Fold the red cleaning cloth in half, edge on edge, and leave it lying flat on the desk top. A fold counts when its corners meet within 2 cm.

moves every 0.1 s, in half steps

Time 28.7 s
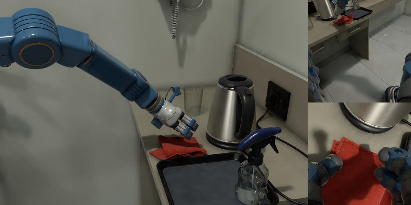C523 R521615470568572516546476415044t500466616i515533617m485532618e437534416 L359574511584525452449504414115t500572616i515429617m485429617e280496510

R503492503509514501500
R503494501505508503500
hold
hold
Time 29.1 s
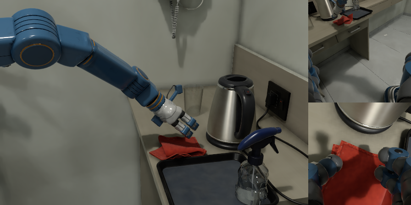C523 R521614471568572515542479412044t500466616i515533617m485532618e437534416 L359574511584525452449504414115t500572616i515429617m485429617e280496510

hold
R502520499499500498500
R506540498497498499500
R506542498
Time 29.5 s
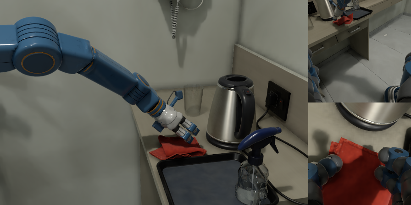C523 R522619470568572515543478412044t500466616i515533617m485532618e437538417 L359575511584525452449504414115t500572616i515429617m485429617e280496510

R503532497
R501516497
R500504500
hold
hold
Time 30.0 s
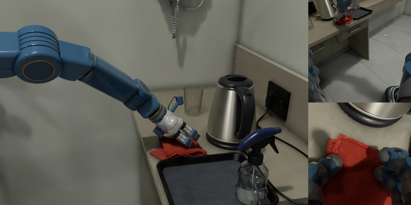C523 R522623470568572515543478412044t500466616i515533617m485532618e436543418 L359574511584525452449504414115t500572616i515429617m485429617e280496510

R501500497t500502500i500497500m500496500
R503500495497498499500t500505500i500495500m500494500
R502502493
R502502493497496499500t500505500i500495500m500494500
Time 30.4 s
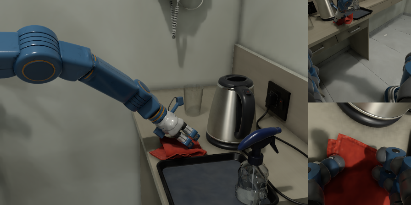C523 R523623469568572515544477413036t500470616i515529617m485528618e436543418 L359575511584525452449504414115t500572616i515429617m485429617e280496510

R502500493496496499500t500505500i500495500m500494500
R502500493496496499500i500495500m500494499
R500500494496494499500t500504500i500495500m500494499
R500500494493494498500t500505500i500495500m500494500
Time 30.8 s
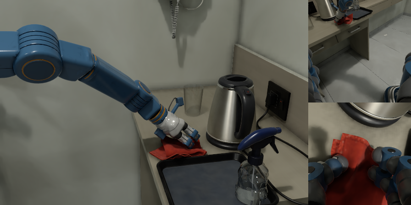C523 R523623468568572515547473416026t500474616i515524618m485522617e437542417 L359575511584525452449504414115t500572616i515429617m485429617e280496510

R502500493493494498500i500495500m500495500
R501500496493492498500t500505500i500494500m500495500
R500500494491490499500t500505500i500494500m500494500
R501498496491490499500t500505500i500494500m500494500
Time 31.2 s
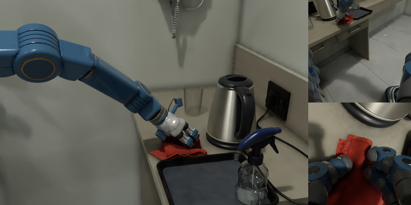C523 R523623467568572515552467421016t500480616i515518618m485517618e437542417 L359574511584525452449504414115t500572616i515429617m485429617e280496510

R503498495493494498500t500505500i500494499m500493502
R503498495t500505500i500493502m500493502
R503496495t500505500i500493502m500492500
R504496494t500505500i500492501
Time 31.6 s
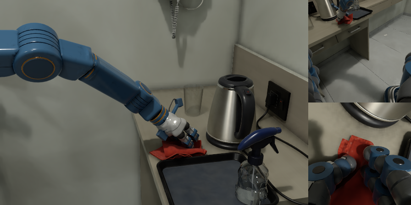C523 R524623466568572515553465423005t500485616i515513621m485510620e437541416 L359575511584525452449504414115t500572616i515429617m485429617e280496510

Rt500505500i500492499m500494498
R500498500t500505500
Rt500505500i500495498
Rt500506500
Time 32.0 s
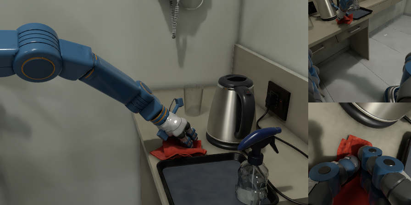C523 R524622466568572515553465423000t500489617i515507619m485508620e437541416 L359575511584525452449504414115t500572616i515429617m485429617e280496510

Rt500506499
Rt500506499
Ri500503501m500501500
Rt500508495i500498499m500495498
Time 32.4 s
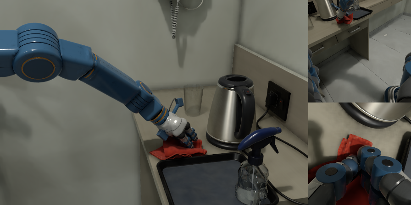C523 R524622466568572515553465423000t500492617i515507619m484509620e437541416 L359575511584525452449504414115t500572616i515429617m485429617e280496510

Rt500513491i500492496m500489495
Rt500516488i500489493m501486492
Rt500516489i500489493m501485492
hold
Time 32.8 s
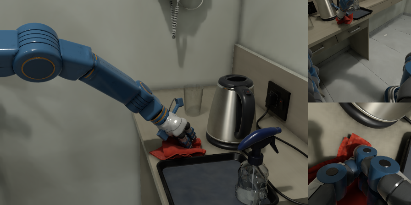C523 R524622466568572515553465423000t500497615i518501616m481505618e437541416 L359575511584525452449504414115t500572616i515429617m485429617e280496510

hold
Ri497494496m505488493
Rt500511492
hold
R499494498t500510493i497496498m505489494
R499480498t500509494i497497498m505490494
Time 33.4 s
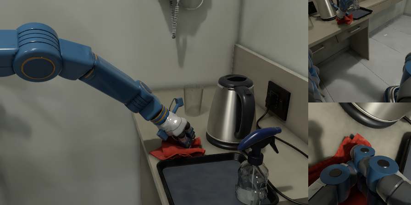C523 R524622466568572515553465423000t500499614i518498614m479505618e437541416 L359575511584525452449504414115t500572616i515429617m485429617e280496510

R500468500t500508494
R498464501i497497498m506491495
R500464500t500507495m506492496
R500466500
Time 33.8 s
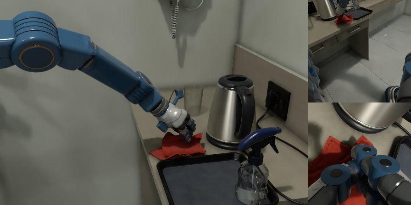C523 R524615466568572515553465423000t500499614i518499615m479503617e438535414 L359575511584525452449504414115t500572616i515429617m485429617e280496510

R499474498
R499486498m506493496
Rt500506495i497497498
hold
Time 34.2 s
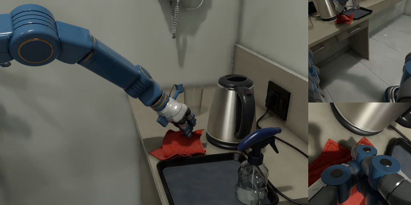C523 R524611466568572515553465423000t500499614i519499615m479503617e438532414 L359575511584525452449504414115t500572616i515429617m485429617e280496510

hold
Rt500506496i497498499
hold
R498500501
R490504501
R480512502
